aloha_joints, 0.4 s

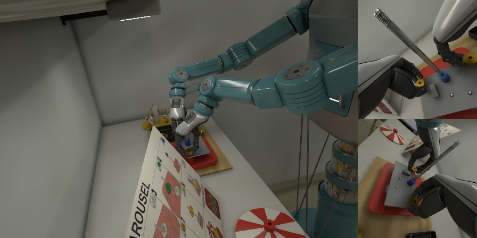R joints 62 19 -49 51 77 -66 -54, 599 -137 881, -1 -1 -100, 36 93 -1, 20, tips 15 29 124, 24 64 125, 6 65 125. L joints 73 -3 -89 58 32 -79 91, 584 -12 882, 0 0 -100, -94 -35 0, 19, tips 16 -29 125, 24 -63 125, 6 -62 125. Torso joints 347. Base. Camera 624 678 1338, -3 -90 -44, -99 9 -13
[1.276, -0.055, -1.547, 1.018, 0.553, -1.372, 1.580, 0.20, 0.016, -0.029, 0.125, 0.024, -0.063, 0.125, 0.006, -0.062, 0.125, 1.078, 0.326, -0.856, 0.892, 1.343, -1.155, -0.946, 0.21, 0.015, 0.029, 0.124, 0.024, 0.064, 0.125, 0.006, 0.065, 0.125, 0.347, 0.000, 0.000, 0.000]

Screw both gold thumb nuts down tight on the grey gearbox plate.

[1.324, 0.169, -1.612, 1.201, 0.780, -0.905, 0.915, 0.03, 0.016, -0.041, 0.121, 0.023, -0.061, 0.124, 0.006, -0.058, 0.123, 0.890, 0.394, -0.813, 1.340, 0.690, -1.080, 0.161, 0.04, 0.016, 0.037, 0.121, 0.023, 0.063, 0.124, 0.006, 0.060, 0.123, 0.346, 0.000, 0.000, 0.000]
